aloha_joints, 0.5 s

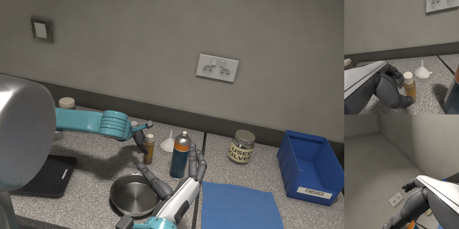R joints 44 22 -52 136 -21 -44 131, 452 45 279, 26 96 13, 90 -29 33, 96, tips 15 -12 123, 21 106 124, 4 106 125. L joints 64 54 -54 118 -153 100 -55, 572 321 73, 48 -18 -86, -35 -94 0, 44, tips 15 -17 124, 21 -76 126, 4 -77 125. Torso joints 246. Camera 157 -303 662, 55 66 -52, 81 -57 13
[1.125, 0.946, -0.940, 2.058, -2.671, 1.741, -0.963, 0.46, 0.015, -0.017, 0.124, 0.021, -0.076, 0.126, 0.004, -0.077, 0.125, 0.769, 0.386, -0.899, 2.374, -0.361, -0.765, 2.286, 1.00, 0.015, -0.012, 0.123, 0.021, 0.106, 0.124, 0.004, 0.106, 0.125, 0.246]

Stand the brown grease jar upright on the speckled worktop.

[1.144, 1.055, -0.871, 2.166, -2.568, 1.793, -0.967, 0.55, 0.015, -0.014, 0.124, 0.021, -0.080, 0.126, 0.004, -0.080, 0.125, 0.768, 0.386, -0.899, 2.375, -0.362, -0.765, 2.286, 1.00, 0.015, -0.012, 0.123, 0.021, 0.106, 0.124, 0.004, 0.106, 0.125, 0.246]
